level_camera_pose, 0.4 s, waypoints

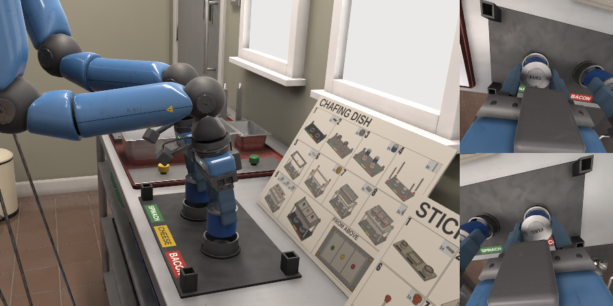R 4 399 836, 19 98 7, 35 0 -94, 57. L -50 400 987, 18 98 7, 35 0 -94, 58. Base. Camera 490, 1 32 95, 100 -4 0
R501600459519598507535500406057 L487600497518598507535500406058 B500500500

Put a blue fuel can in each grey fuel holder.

R501602459519598507535500406048 L487602497519598507535500406048
